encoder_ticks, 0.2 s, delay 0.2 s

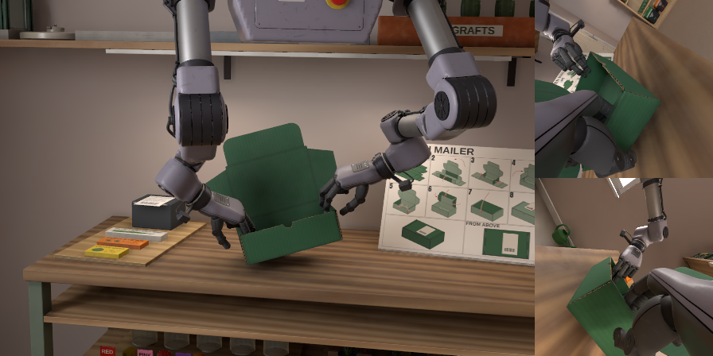R joints -48 8 129 62 -63 -111, 168 -130 132, 41 24 -88, -3 97 25, 24, tips 14 35 122, 23 72 125, 5 76 127, -12 41 59, -27 38 54. L joints -38 -2 113 52 -66 -123, 187 118 51, 41 -17 -90, 10 99 -14, 31, tips 15 -34 124, 23 -80 128, 5 -78 129, -11 -40 66, -27 -38 60. Torso joints 623. Base. Camera -1402 272 495, 97 -14 -18, -14 -99 2
1507,2141,3517,2752,1333,789,24,14,35,122,23,72,125,5,76,127,-12,41,59,-27,38,54,1617,2020,3330,2635,1301,650,31,15,-34,124,23,-80,128,5,-78,129,-11,-40,66,-27,-38,60,623,0,0,2048

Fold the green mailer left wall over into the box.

1504,2166,3514,2780,1343,783,18,15,25,124,20,43,115,5,53,117,-11,40,65,-27,38,59,1625,2036,3320,2633,1310,648,8,15,-34,124,19,-34,113,5,-37,111,-11,-40,67,-27,-38,60,623,0,0,2048
